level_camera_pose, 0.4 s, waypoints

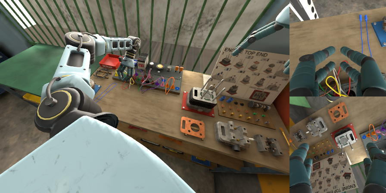R 354 172 271, 0 100 0, -74 0 68, 112, tips 19 -66 131, 19 66 131, -19 66 131, -19 -66 131. L -139 456 478, -32 77 -55, -86 0 50, 9, tips 18 13 131, 19 -13 131, -19 -13 131, -19 13 131. Base. Head 43 54. Camera 1398, 0 81 59, 100 0 0
R588543318500600500426500568112t500500500i500500500m500500500r500500500 L465614370468577445414500550009t500500500i500500500m500500500r500500500 B500500500 E500500

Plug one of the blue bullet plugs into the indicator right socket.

L427622347452559435419500559010
